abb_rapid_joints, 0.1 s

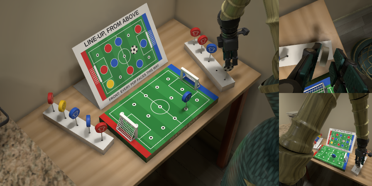R joints 146 15 -34 120 -7 -27 109, 491 -580 163, -14 -12 -98, -66 75 0, 29. Torso joints 668. Camera 10 685 1462, 39 -52 -76, -79 -61 0
MoveAbsJ [146.2,14.9,-33.5,120.3,-7.0,-26.6,109.1], vmax, fine, tool0;
g_MoveTo 28.6;
Set_torso [667.7];

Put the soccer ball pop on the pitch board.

MoveAbsJ [143.8,15.8,-32.9,120.2,-6.4,-24.2,109.0], vmax, fine, tool0;
